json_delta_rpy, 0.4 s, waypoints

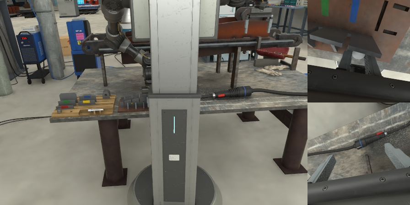R 356 -462 463, 0 0 -100, 0 100 0, 110. L 300 142 32, 0 0 -100, 13 -99 0, 26. Base. Camera -1046 3 678, 90 8 -42, 8 -100 -4

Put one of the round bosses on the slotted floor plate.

{"right": {"position": {"x": 0.0, "y": -0.2, "z": -0.1}}, "left": {"position": {"x": -0.5, "y": 0.3, "z": -2.1}, "rotation": {"roll": 0.0, "pitch": 0.0, "yaw": 0.5}, "grip": 0.37}, "base": {"forward": 0.0, "left": 0.0, "turn_left": 0.1}}
